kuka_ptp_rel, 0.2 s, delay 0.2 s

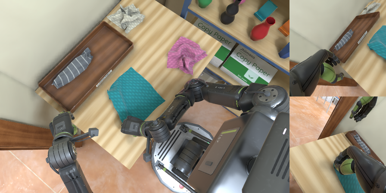R joints 40 2 -68 111 6 -97 53, 389 113 27, 8 3 -100, 93 37 9, 0, tips 15 46 122, 21 55 125, 4 52 124, -13 50 122, -28 52 109. L joints 55 41 -33 97 57 -82 8, 571 225 151, 6 -2 -100, -90 43 -6, 35, tips 15 -22 125, 21 -72 126, 4 -72 125, -12 -72 122, -27 -74 109. Torso joints 381. Base. Camera 297 136 933, 14 -21 -97, -81 -59 1

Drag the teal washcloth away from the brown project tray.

R: PTP_REL {A1 -0.58, A2 -0.34, A3 -0.77, A4 -0.42, A5 -0.86, A6 0.37, A7 0.45}
L: GRIP(34.5)
